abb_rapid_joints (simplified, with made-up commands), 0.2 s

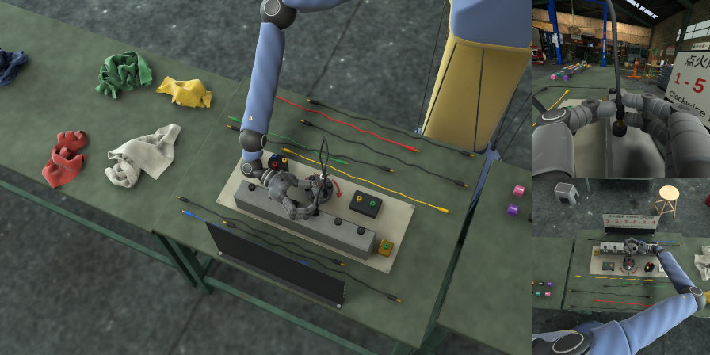R joints 30 67 -61 72 -8 67 136, 735 -516 1011, 36 93 -8, 93 -36 4, 7, tips 0 -18 159, 15 10 160, -15 14 159. Torso joints 931. Base. Camera 1452 -347 2623, -43 -20 -88, -25 96 -9
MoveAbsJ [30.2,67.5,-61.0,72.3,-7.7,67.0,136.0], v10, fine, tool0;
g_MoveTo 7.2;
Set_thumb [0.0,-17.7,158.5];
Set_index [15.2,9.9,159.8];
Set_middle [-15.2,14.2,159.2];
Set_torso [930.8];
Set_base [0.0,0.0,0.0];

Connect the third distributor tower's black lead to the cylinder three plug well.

MoveAbsJ [30.1,67.4,-61.0,72.1,-7.6,67.1,136.0], v10, fine, tool0;
g_MoveTo 0.0;
Set_thumb [0.0,-9.5,154.1];
Set_index [15.2,2.0,155.6];
Set_middle [-15.2,9.0,156.4];
